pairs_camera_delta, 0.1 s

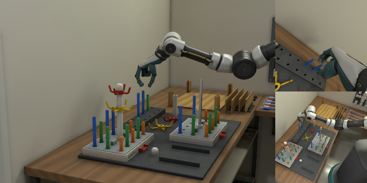R 36 -33 1786, -4 97 24, -93 -13 36, 22, tips 15 29 123, 23 66 125, 6 67 124, -10 40 66, -21 39 59. Base. Camera 541, 0 -98 -22

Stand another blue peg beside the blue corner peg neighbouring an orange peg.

position x=-7 y=+8 z=+34 rotation rx=+0.3 ry=+1.4 rz=+0.6 grip=-10 thumb thumb_x=+0 thumb_y=+3 thumb_z=-1 index index_x=+0 index_y=-2 index_z=+0 middle middle_x=+0 middle_y=-2 middle_z=+0 ring ring_x=+0 ring_y=+0 ring_z=+0 little little_x=+1 little_y=+0 little_z=+0
